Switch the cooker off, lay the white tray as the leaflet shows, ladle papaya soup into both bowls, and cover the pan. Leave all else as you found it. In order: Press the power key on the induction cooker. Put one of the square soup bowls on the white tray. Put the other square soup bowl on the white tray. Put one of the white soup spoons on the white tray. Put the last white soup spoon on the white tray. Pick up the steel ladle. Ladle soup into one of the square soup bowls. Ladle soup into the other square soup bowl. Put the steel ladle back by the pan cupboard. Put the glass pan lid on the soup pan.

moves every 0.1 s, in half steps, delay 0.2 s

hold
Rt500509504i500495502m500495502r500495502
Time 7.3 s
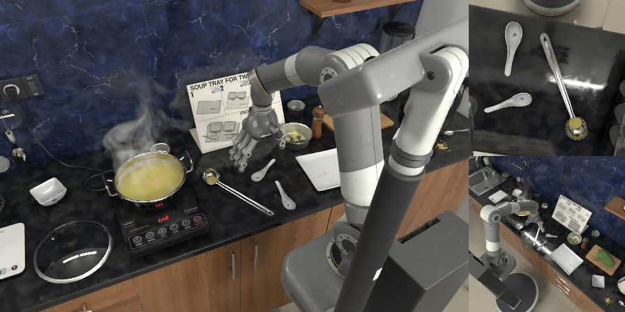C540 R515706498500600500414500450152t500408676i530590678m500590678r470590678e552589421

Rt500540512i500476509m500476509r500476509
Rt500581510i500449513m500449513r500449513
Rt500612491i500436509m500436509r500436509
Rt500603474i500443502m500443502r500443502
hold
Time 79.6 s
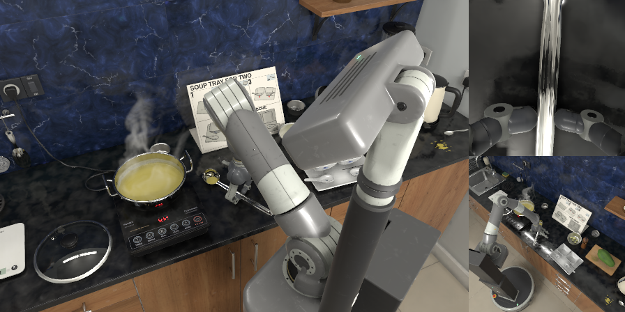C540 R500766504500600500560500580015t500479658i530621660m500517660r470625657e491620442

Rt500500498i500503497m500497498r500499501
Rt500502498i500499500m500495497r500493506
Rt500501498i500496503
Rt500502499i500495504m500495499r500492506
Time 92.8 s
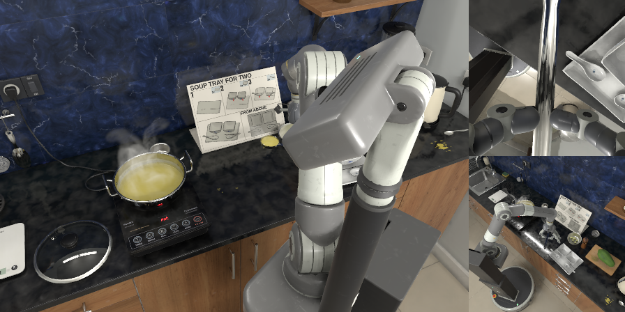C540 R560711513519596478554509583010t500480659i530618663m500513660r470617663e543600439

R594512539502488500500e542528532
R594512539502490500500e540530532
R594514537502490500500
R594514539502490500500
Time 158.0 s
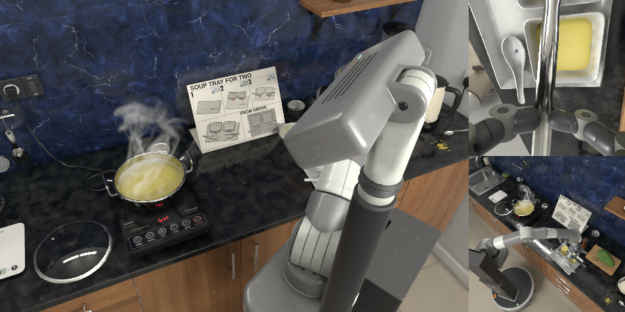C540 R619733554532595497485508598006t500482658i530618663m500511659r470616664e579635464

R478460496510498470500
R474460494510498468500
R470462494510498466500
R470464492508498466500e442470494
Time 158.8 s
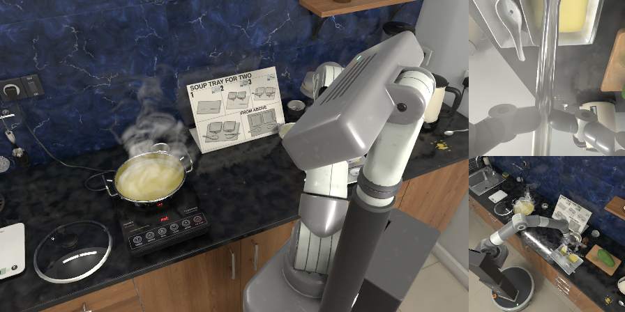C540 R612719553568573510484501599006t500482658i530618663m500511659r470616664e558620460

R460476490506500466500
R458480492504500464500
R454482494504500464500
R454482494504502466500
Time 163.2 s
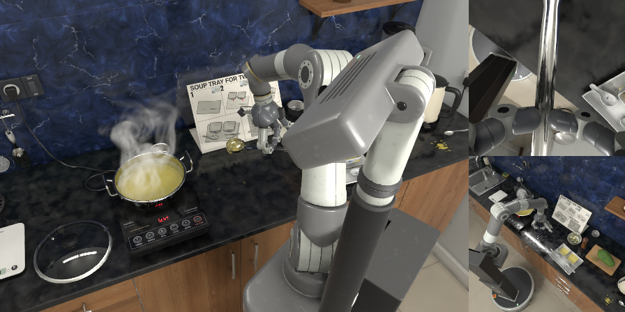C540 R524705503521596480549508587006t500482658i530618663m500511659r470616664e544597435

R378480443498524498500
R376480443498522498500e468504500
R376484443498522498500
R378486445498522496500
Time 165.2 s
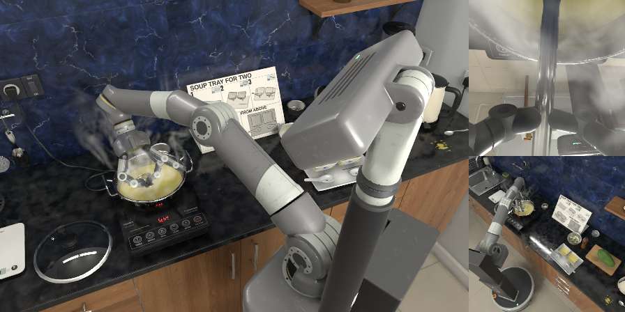C540 R424712468536577447588492547006t500482658i530618663m500511659r470616664e482640449

R494528510
R498524508502498502500
R498518508506498504500
R496512508508500506500
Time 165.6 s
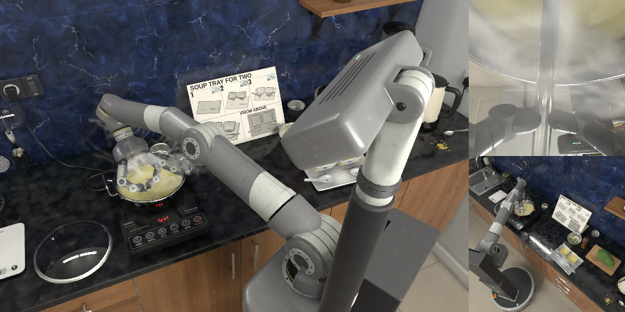C540 R422719470538574444587491548006t500482658i530618663m500511659r470616664e474656450

R496510508510500508500
R496510508510500508500
R496508508510502508500
R496506508510502510500
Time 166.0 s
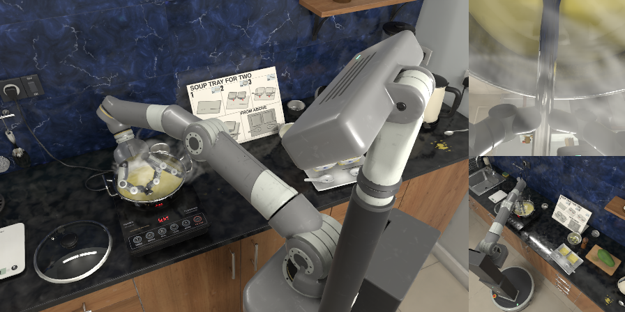C540 R421723472536578449587492548006t500482658i530618663m500511659r470616664e476653451

R498496506510500510500
R502486504508500508500e526464506
R504476500506502508500
R506470498504502508500
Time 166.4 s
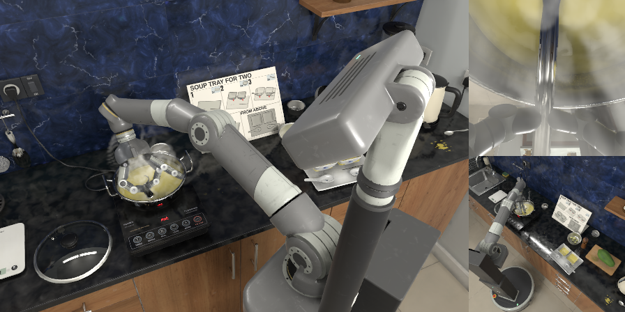C540 R421724473531583453588494547006t500482658i530618663m500511659r470616664e480647452

R508466496504500510500
R510468494506500510500
R512470492506500510500
R514472492508502510500
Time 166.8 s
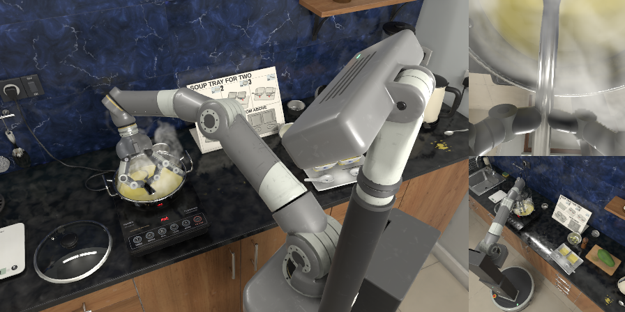C540 R422717472524587456589498546006t500482658i530618663m500511659r470616664e486638452

R516472488510502512500
R518474484510500512500
R520476482512500512500
R518476484512500512500
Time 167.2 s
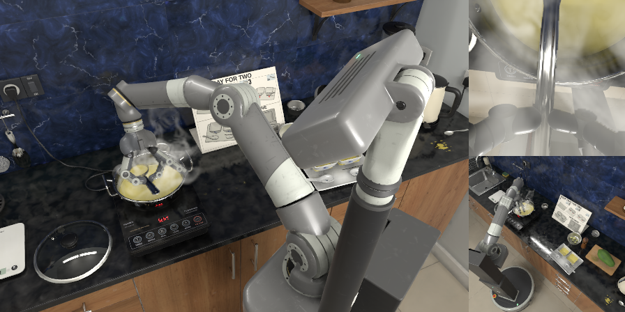C540 R425712470517591462589503546006t500482658i530618663m500511659r470616664e495625450

R516476488510500512500
R514480488510500510500
R510486492508502508500
R506492494
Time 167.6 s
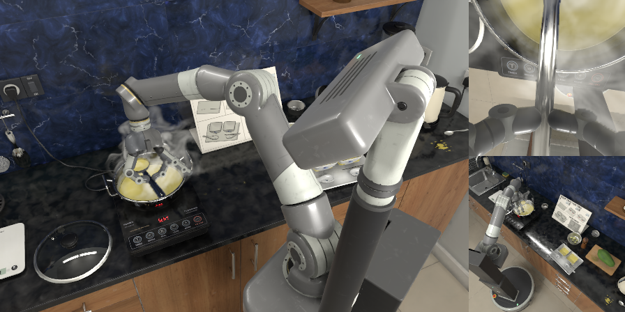C540 R428708467510594468588507546006t500482658i530618663m500511659r470616664e505613445

R504496498502500502500
hold
hold
hold
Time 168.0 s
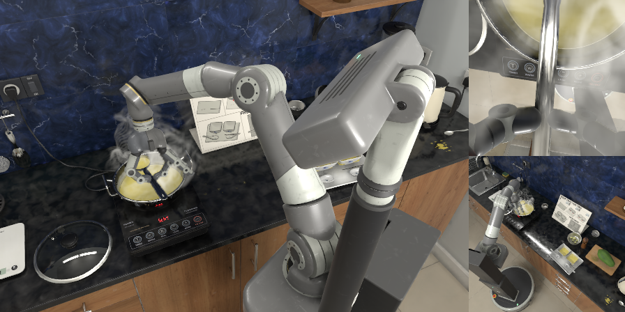C540 R430706466506596471588508546006t500482658i530618663m500511659r470616664e509609442

hold
hold
hold
hold
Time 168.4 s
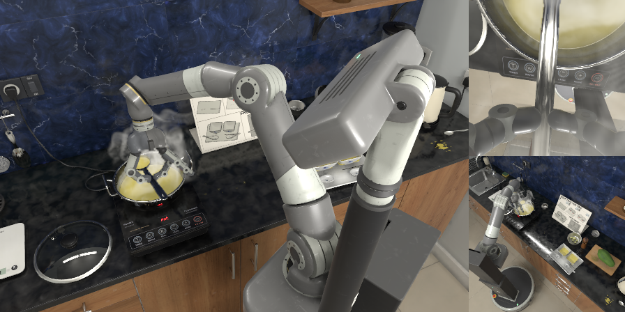C540 R430706466506596471588508546006t500482658i530618663m500511659r470616664e509609442

R502498500
R506496500
R512494502
R516492502e518494500
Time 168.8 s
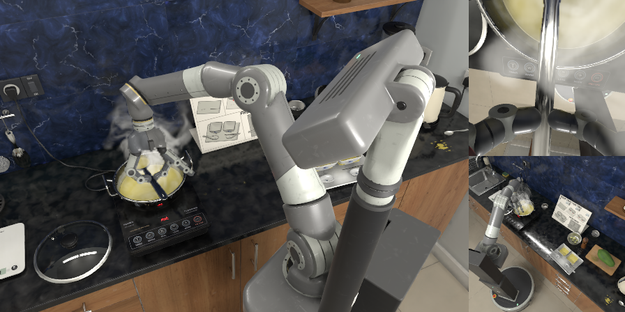C540 R430706466506596471588508546006t500482658i530618663m500511659r470616664e509609442

R522490504
R528488504
R532488504
R532488504
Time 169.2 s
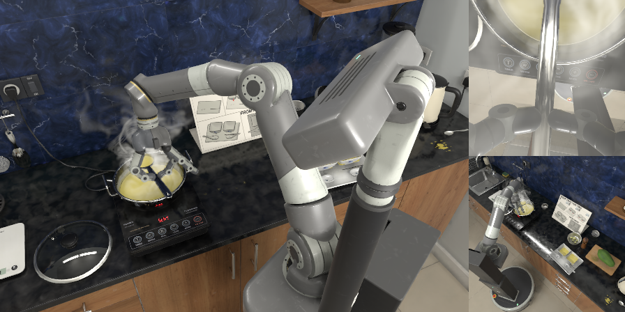C540 R434704467506596471588509546006t500482658i530618663m500511659r470616664e512607442

R536488506
R540488508502498500500
R546488510500494500500
R552490514500492500500
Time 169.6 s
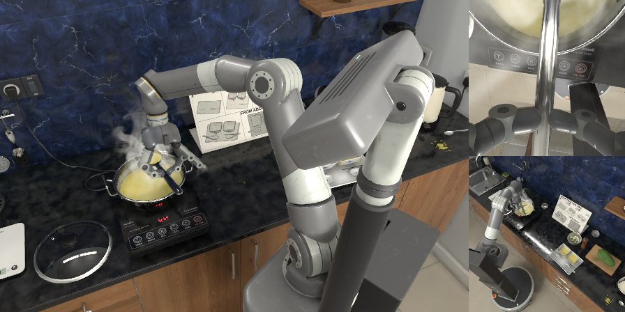C540 R442702468506596472588509546006t500482658i530618663m500511659r470616664e517604439

R562494520500490500500
R570494523500488500500
R578496527500484500500
R584498533502482500500e536490492
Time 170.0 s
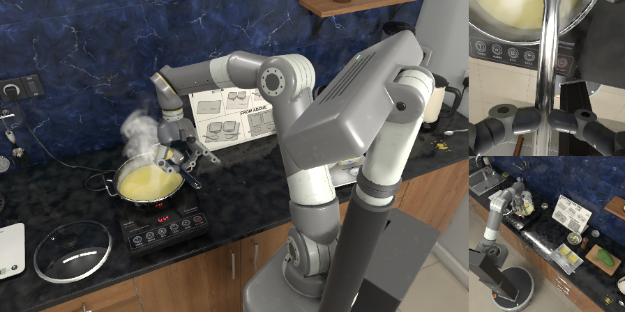C540 R454700472507596472585509552006t500482658i530618663m500511659r470616664e523600436

R588498537502482498500e536492494
R592498539500480498500
R590500539500480500500
R590502539500480500500
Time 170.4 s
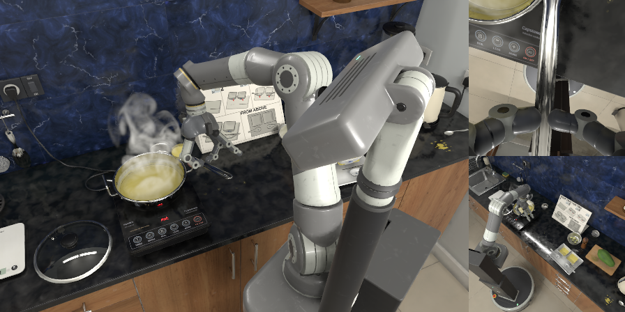C540 R473700479511596473577509563006t500482658i530618663m500511659r470616664e531597434

R590502541500480498500
R590504541502480498500
R590508541502482500500
R590510541500482500500e530502508
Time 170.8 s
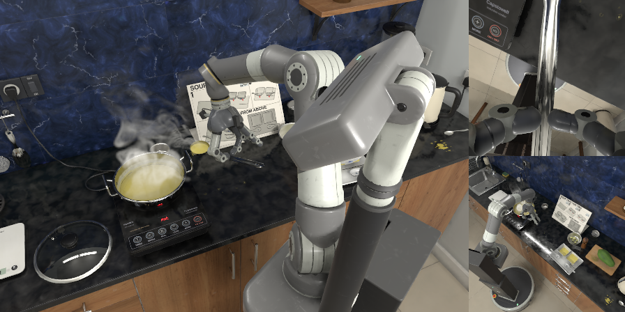C540 R490700487514596475568509573006t500482658i530618663m500511659r470616664e537596433

R590512543500482500500e530506512
R590516545502482500500e528506510
R590516543502482498500
R588514541502482498500
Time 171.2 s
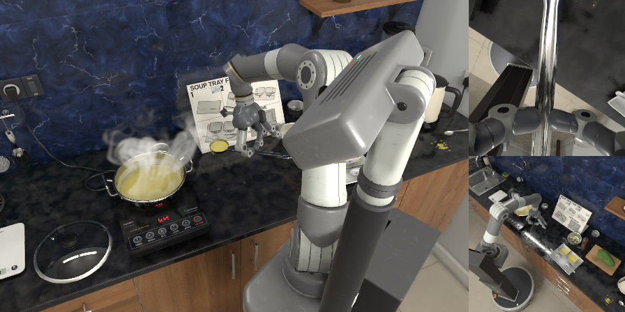C540 R513703498518596477555509583006t500482658i530618663m500511659r470616664e543596434

R588516543502482500500
R588516545500482500500
R588516545500482500500
R586516545502482500500e534516520
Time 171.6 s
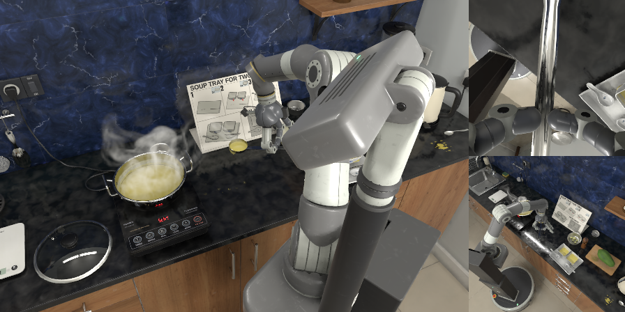C540 R533707507521596480543509590006t500482658i530618663m500511659r470616664e549598437

R586516545502482500500
R586516545502482500500
R584516547502482500500
R584516545502482500500
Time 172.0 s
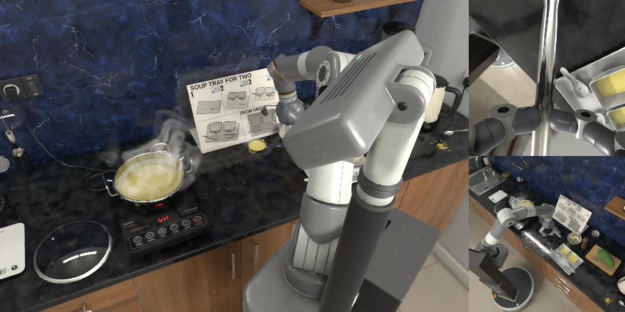C540 R549710516524596483532509594006t500482658i530618663m500511659r470616664e555602441

R582514545502482500500
R582516545502482500500e536528522
R580516545502482500500e538532524
R580516545502484500500
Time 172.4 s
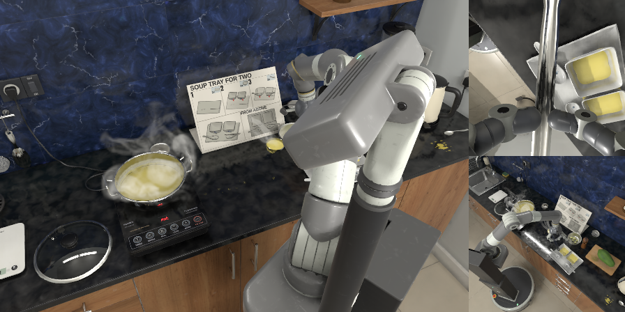C540 R570715528526596487516509598006t500482658i530618663m500511659r470616664e561607446

R576516543502484500500
R572520541502484500500
R570522539502486500500
R568524537500486500500
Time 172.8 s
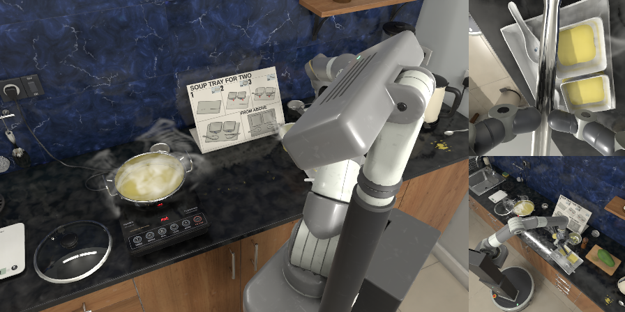C540 R587719538527596490504509600006t500482658i530618663m500511659r470616664e569614452

R562526532500488500500
R558526530502490500500e532538518
R556528528502490500500
R558528526502490500500
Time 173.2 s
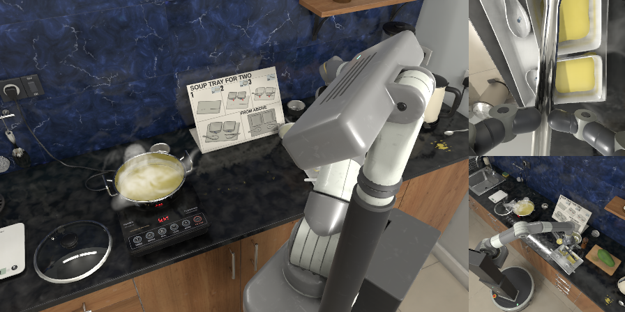C540 R602725546528596492494509599006t500482658i530618663m500511659r470616664e574623458

R554530526502490500500
R550526524502492498500
R542516520504492494500
R528502514506494488500
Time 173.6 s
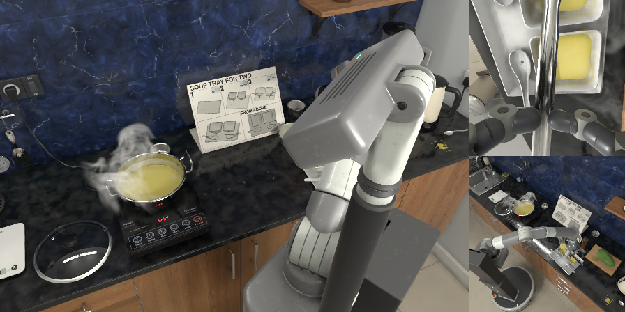C540 R613730551529596495488509599006t500482658i530618663m500511659r470616664e580633462

R506484506506496480500
R488468500508496474500
R478460498510498470500
R476460494510498468500
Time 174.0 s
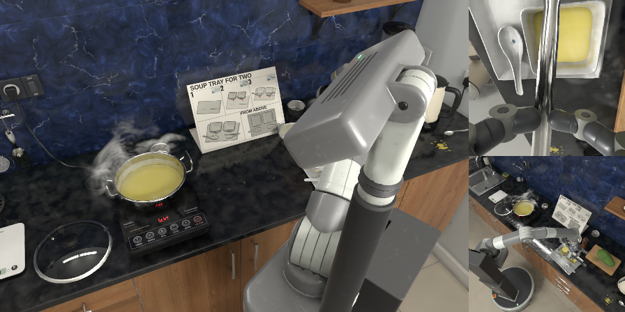C540 R619731555540592500484507598006t500482658i530618663m500511659r470616664e579634463

R470462492510498468500e446458490
R468464492510500466500e446468494
R466466492508500466500
R464468492508498468500
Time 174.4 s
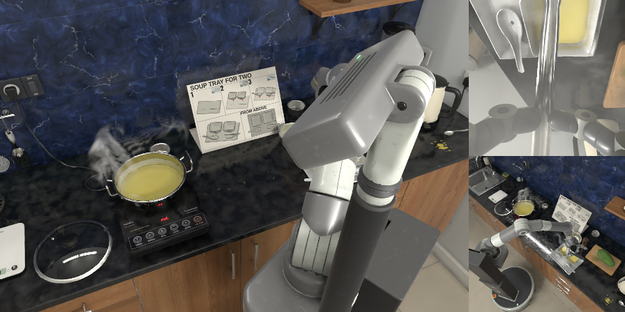C540 R614722554561579508484503599006t500482658i530618663m500511659r470616664e568624460

R462470490508500468500
R462472490508500466500
R460476492506500466500
R456480494504500466500
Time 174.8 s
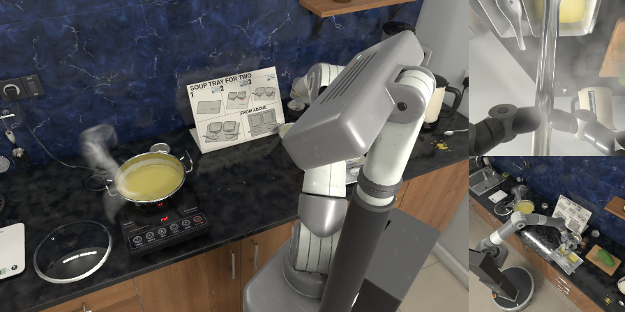C540 R607715552578561514483499599006t500482658i530618663m500511659r470616664e555619460

R456482494504500464500
R454482492504502464500
R456486492504502466500
R458490492504500470500
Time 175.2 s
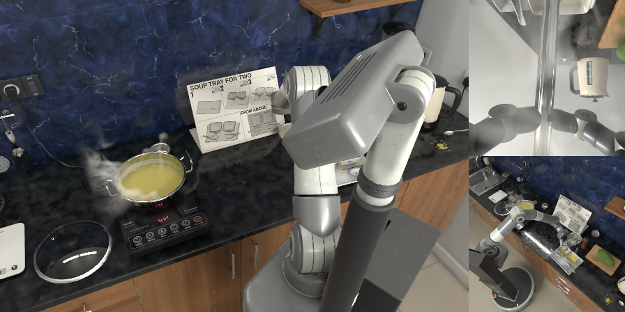C540 R598710550591538516483499599006t500482658i530618663m500511659r470616664e541620462

R464494494504500474500
R472496496504502478500
R482498496502502486500
R490498498500500492500
